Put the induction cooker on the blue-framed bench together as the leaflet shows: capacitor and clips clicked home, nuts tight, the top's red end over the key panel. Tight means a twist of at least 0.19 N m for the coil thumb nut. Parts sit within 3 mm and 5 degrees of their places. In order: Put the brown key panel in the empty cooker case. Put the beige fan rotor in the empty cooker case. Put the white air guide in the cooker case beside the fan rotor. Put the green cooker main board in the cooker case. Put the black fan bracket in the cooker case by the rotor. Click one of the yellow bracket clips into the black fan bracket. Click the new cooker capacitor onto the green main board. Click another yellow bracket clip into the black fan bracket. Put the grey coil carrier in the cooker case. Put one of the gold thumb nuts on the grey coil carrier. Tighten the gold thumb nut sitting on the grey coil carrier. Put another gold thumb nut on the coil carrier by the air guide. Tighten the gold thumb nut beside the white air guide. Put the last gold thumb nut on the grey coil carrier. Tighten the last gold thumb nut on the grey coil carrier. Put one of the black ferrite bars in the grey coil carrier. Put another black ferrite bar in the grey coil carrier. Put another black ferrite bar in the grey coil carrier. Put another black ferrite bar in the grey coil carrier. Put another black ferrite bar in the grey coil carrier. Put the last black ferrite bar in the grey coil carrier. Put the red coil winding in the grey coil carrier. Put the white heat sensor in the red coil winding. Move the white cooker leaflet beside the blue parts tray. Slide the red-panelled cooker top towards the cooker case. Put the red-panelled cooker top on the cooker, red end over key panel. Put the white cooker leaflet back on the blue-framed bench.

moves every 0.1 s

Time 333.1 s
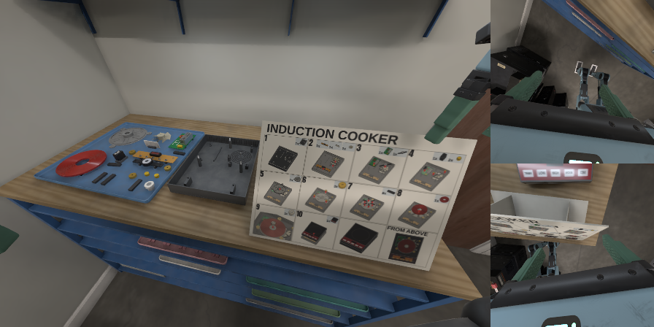C541 R595537309500600501599500512110e626492238 L422545265500600500599500512110e372494205

hold
B501502497
B503507489
B505514479
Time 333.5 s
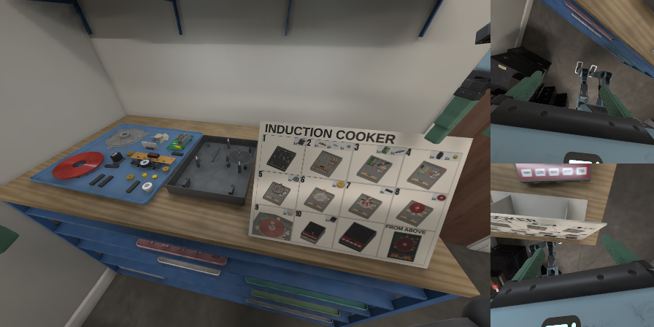C541 R595538309500600501599500512110e626492239 L421545265500600500599500512110e372494204

B508521469
B511527460
B512530454
B513532451
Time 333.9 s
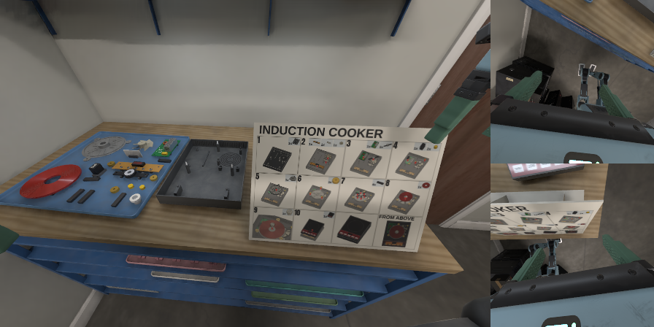C541 R595537309500600501599500512110e628492240 L422545265500600500599500512110e374494203

B514533450
B513532452
B512529455
B510525461
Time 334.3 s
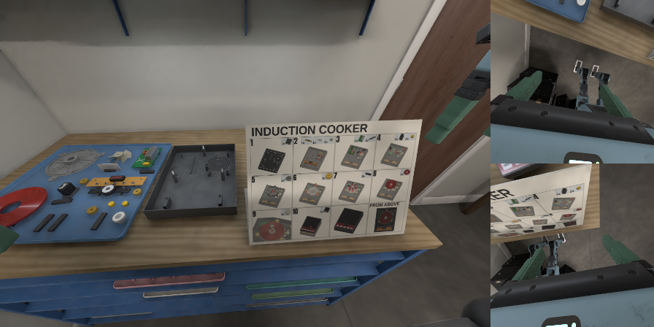C541 R595537309500600501599500512110e628492240 L422545265501600500599499512110e374494203

B508520469
B505514479
B503507490
B501504495
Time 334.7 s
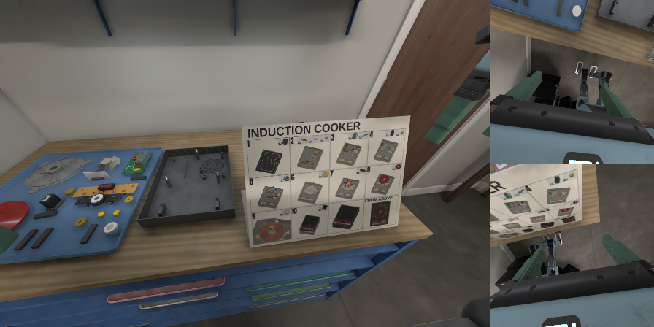C541 R595537308500600501599500512110e627492238 L422545265501600500599499512110e373494205

B500507490
B500514479
B501521468
B501527460
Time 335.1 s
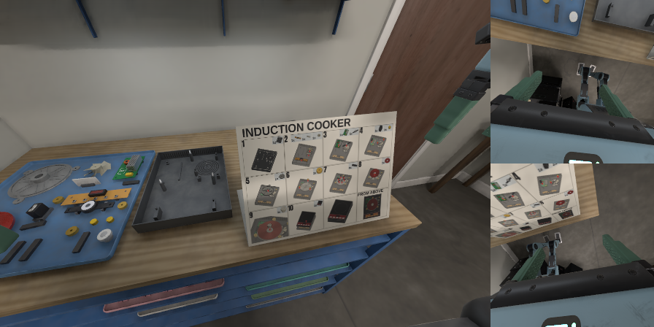C541 R595538309500600501599500512110e627492241 L422545265500600500599500512110e374494204

B501531455
B502534451
B502534450
B502533451
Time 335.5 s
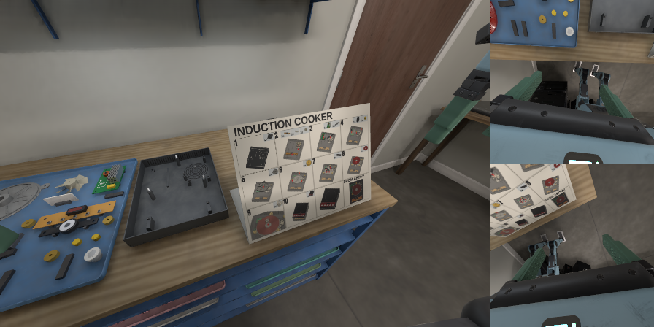C541 R595537309500600501599500512110e628492241 L422545265500600500599500512110e374494203

B502531455
B502527460
B501521468
B501515477
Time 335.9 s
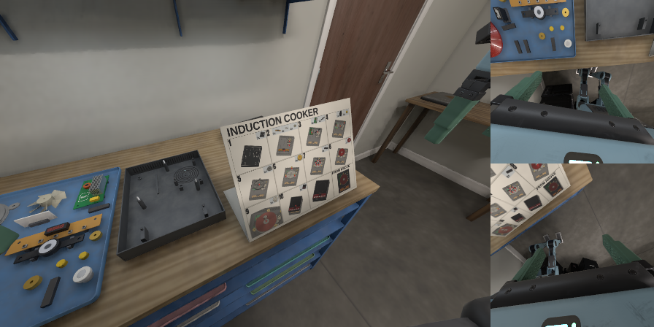C541 R595537309500600501599500512110e628492239 L422545265501600500599499512110e374494205

B500508487
hold
hold
hold
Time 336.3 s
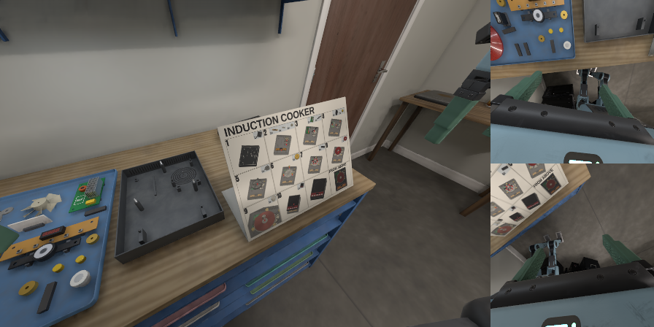C541 R595538309500600501599500512110e626492238 L422545265500600500599500512110e372494206

hold
hold
hold
hold
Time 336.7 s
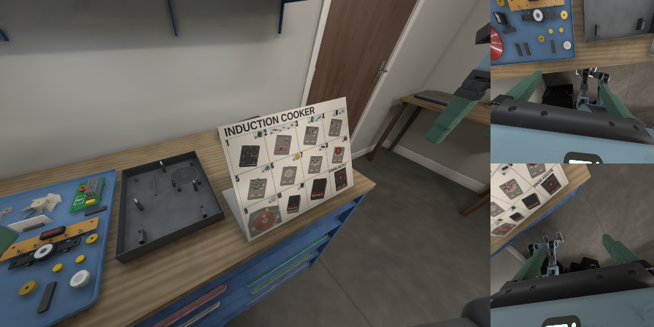C541 R595537309500600501599500512110e627492238 L422545265500600500599500512110e372494206

L484502499500498500500
L467504498500495500500
L454506497500493500500
L448506497500493501500
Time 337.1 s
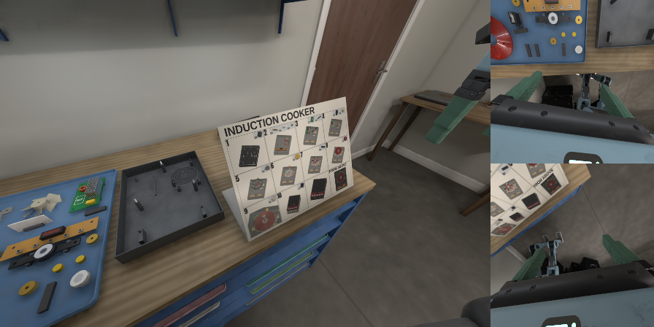C541 R595537309500600501599500512110e627492238 L407547264501600500598499520110e366504202

L446506496500493501500
L445507496499492501500e486537486
L445507497499492501500e493524482
L445506497500492501500e499511481
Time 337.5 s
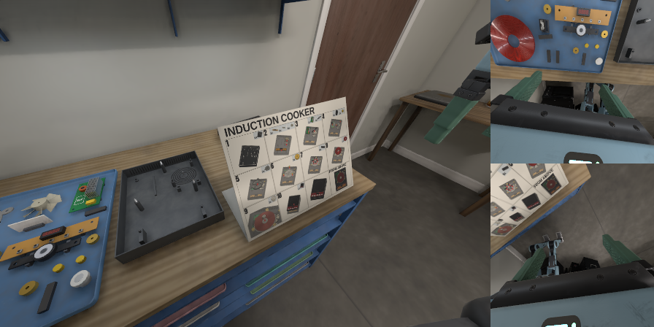C541 R595538309500600501599500512110e627492238 L384550263501600500595499530110e360520196

L445506496500493501500e505496479
L444506495499493501500e510483479
L445505495499492502500e508486486
L448505496500492502500e503495494
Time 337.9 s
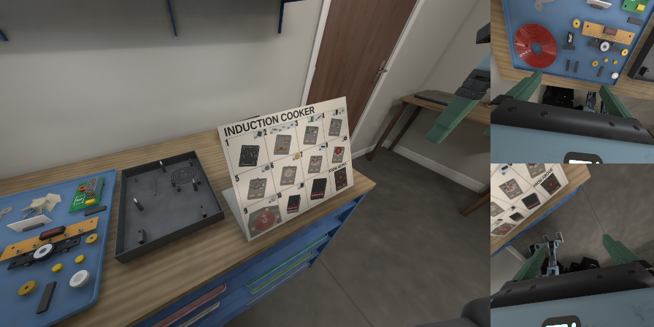C541 R595537308500600501599500512110e626492238 L361552262501600499591500541110e362517188

L456505497500494501500e499503498
L466504497500495501500e499503500
L481502498
hold
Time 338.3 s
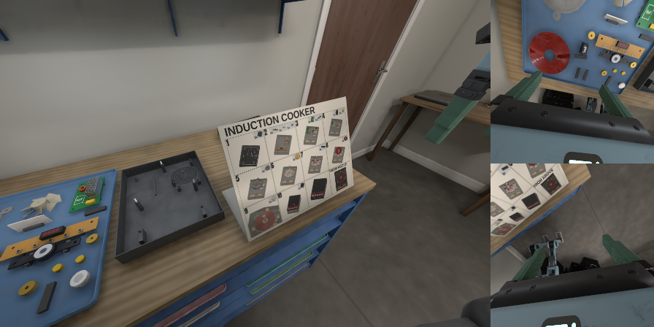C541 R595537308500600501599500512110e627492238 L349553261501600500589500546110e362518188

L499499500
hold
hold
Le496511502
Le492522505
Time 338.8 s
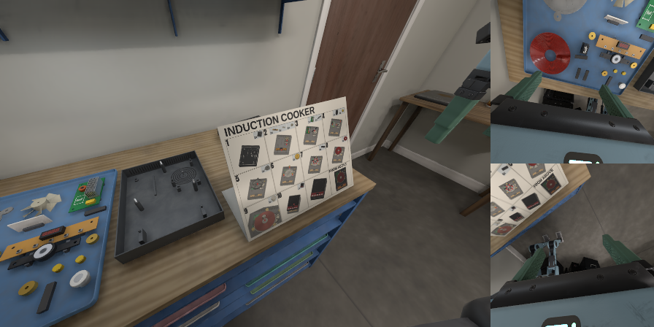C541 R595537308500600501599500512110e626492238 L349553261500600500589500546110e361520188

Le491526508
Le493523507
Le494521509
Le496517506
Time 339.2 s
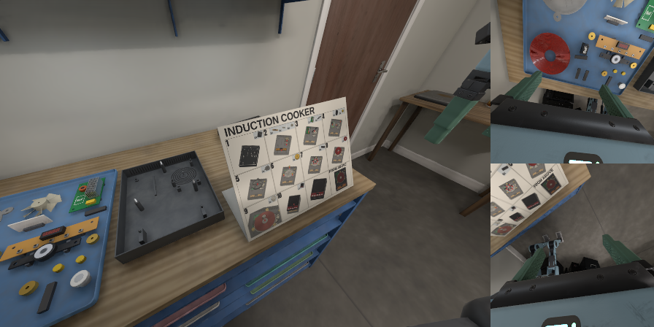C541 R595538309500600501599500512110e627492238 L349553261500600500589500546110e358530192

hold
hold
hold
hold
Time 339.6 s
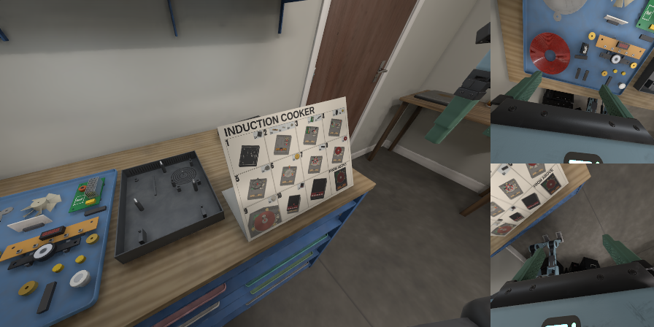C541 R595537308500600501599500512110e626492238 L349553261500600500589500546110e357532192

L507509510502500501460e500498501
L514517520503500502460e501494501
L518524527504501502460e501491504
L520526531505501502460e500493507
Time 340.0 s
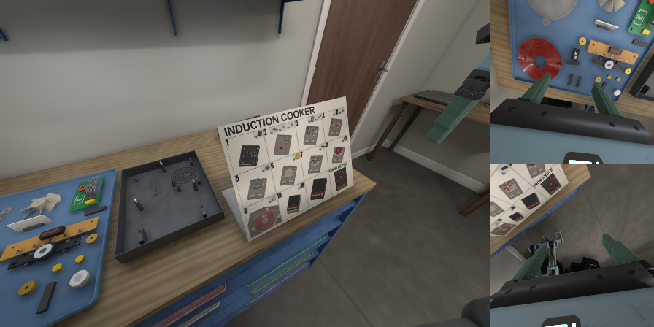C541 R595537308500600501599500512110e626492238 L355561270497600504589500545072e358530193

L520525530506500502500e499497510
L519524527505500502500e497508513
L518522526505501502500e498503513
L517522526505501502500e502485512
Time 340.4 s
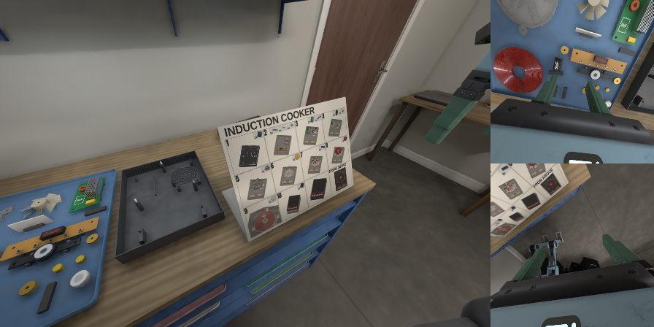C541 R595538309500600501599500512110e627492238 L363572281494599511589500545053e357531199

L517521526505501503500e505473513
L519523528506501503500e505477518
L521525532506501502500
L521528532506501502500
